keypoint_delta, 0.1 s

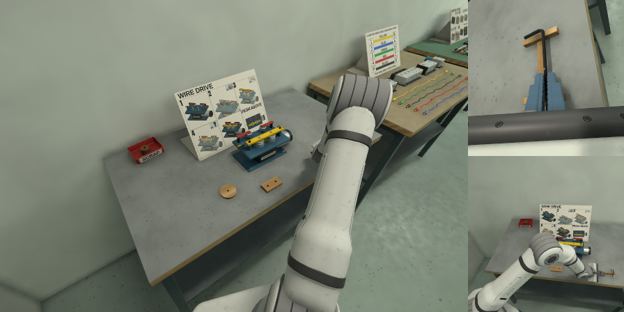R 401 668 723, 38 62 68, 51 47 -72, 4. Base. Camera 696, 0 69 73, 100 0 0

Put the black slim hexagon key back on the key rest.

R500505500502503497498498504
